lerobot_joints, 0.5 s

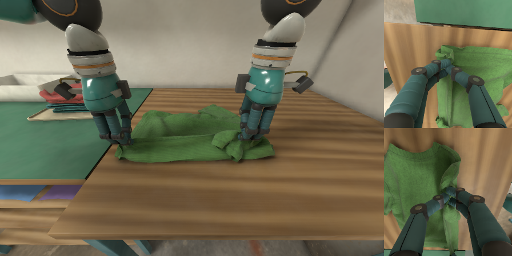R joints 89 51 -89 104 86 -71 -108, 437 -128 72, 3 0 -100, -100 -1 -3, 0, tips 0 -5 146, 12 5 147, -12 5 147. L joints 77 55 -78 106 -100 78 69, 433 160 62, 3 0 -100, 100 1 3, 0, tips 0 3 146, 12 -3 146, -12 -7 147. Torso joints 486. Base. Head 0 36. Camera 196 0 259, 81 0 -58, 0 -100 0
{"right_j1.pos": 88.7, "right_j2.pos": 50.8, "right_j3.pos": -89.3, "right_j4.pos": 104.2, "right_j5.pos": 85.8, "right_j6.pos": -71.3, "right_j7.pos": -108.0, "right_grip.pos": 0, "right_thumb_x.pos": 0.0, "right_thumb_y.pos": -5.3, "right_thumb_z.pos": 146.0, "right_index_x.pos": 11.5, "right_index_y.pos": 4.6, "right_index_z.pos": 147.0, "right_middle_x.pos": -11.5, "right_middle_y.pos": 5.3, "right_middle_z.pos": 147.3, "left_j1.pos": 77.4, "left_j2.pos": 54.6, "left_j3.pos": -77.7, "left_j4.pos": 106.1, "left_j5.pos": -100.2, "left_j6.pos": 77.8, "left_j7.pos": 69.1, "left_grip.pos": 0, "left_thumb_x.pos": 0.0, "left_thumb_y.pos": 3.4, "left_thumb_z.pos": 146.0, "left_index_x.pos": 11.5, "left_index_y.pos": -2.9, "left_index_z.pos": 145.8, "left_middle_x.pos": -11.5, "left_middle_y.pos": -6.8, "left_middle_z.pos": 147.1, "t1.pos": 485.7, "forward.pos": 0.0, "left.pos": 0.0, "turn_left.pos": 0.0, "pan.pos": 0.1, "tilt.pos": 35.6}

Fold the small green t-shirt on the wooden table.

{"right_j1.pos": 87.0, "right_j2.pos": 47.2, "right_j3.pos": -89.0, "right_j4.pos": 94.6, "right_j5.pos": 88.5, "right_j6.pos": -71.5, "right_j7.pos": -114.9, "right_grip.pos": 0, "right_thumb_x.pos": 0.0, "right_thumb_y.pos": 23.7, "right_thumb_z.pos": 127.8, "right_index_x.pos": 11.5, "right_index_y.pos": -17.5, "right_index_z.pos": 134.8, "right_middle_x.pos": -11.5, "right_middle_y.pos": -17.0, "right_middle_z.pos": 135.0, "left_j1.pos": 77.1, "left_j2.pos": 51.5, "left_j3.pos": -77.9, "left_j4.pos": 98.1, "left_j5.pos": -97.5, "left_j6.pos": 78.0, "left_j7.pos": 63.5, "left_grip.pos": 0, "left_thumb_x.pos": 0.0, "left_thumb_y.pos": -24.7, "left_thumb_z.pos": 127.8, "left_index_x.pos": 11.5, "left_index_y.pos": 16.0, "left_index_z.pos": 135.1, "left_middle_x.pos": -11.5, "left_middle_y.pos": 16.4, "left_middle_z.pos": 135.3, "t1.pos": 485.7, "forward.pos": -0.1, "left.pos": 0.0, "turn_left.pos": 0.0, "pan.pos": 0.2, "tilt.pos": 35.5}
